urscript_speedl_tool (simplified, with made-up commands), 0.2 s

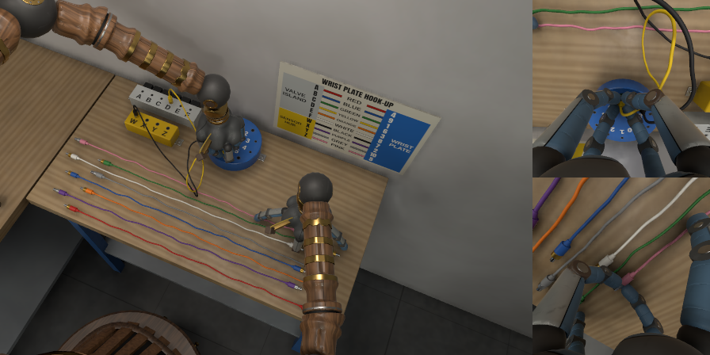R 156 1234 454, 0 100 -1, 32 1 95, 7, tips 0 -12 162, 131 0 168, 0 14 163, -125 0 172. L -70 1167 678, 6 100 0, -93 5 -37, 9, tips 0 14 178, 14 0 178, 1 -14 178, -14 0 178. Base. Camera 1243, 4 89 45, 100 -5 0

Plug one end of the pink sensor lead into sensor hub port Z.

right: speedl(in_tool([-0.002, 0.002, -0.128, -0.01, 0.07, 0.01]), a=5)
right: rq_move(255)
right: set_thumb([0.000, 0.000, 0.000])
right: set_index([-0.018, -0.001, 0.009])
right: set_middle([0.000, 0.000, 0.000])
right: set_ring([0.015, 0.000, 0.007])
left: speedl(in_tool([0.000, -0.002, -0.004, 0.00, 0.00, 0.00]), a=5)
left: rq_move(225)
left: set_thumb([0.000, 0.051, 0.016])
left: set_index([0.061, -0.001, 0.021])
left: set_middle([-0.001, -0.060, 0.022])
left: set_ring([-0.062, -0.001, 0.022])
set_base([0.000, 0.000, 0.00])
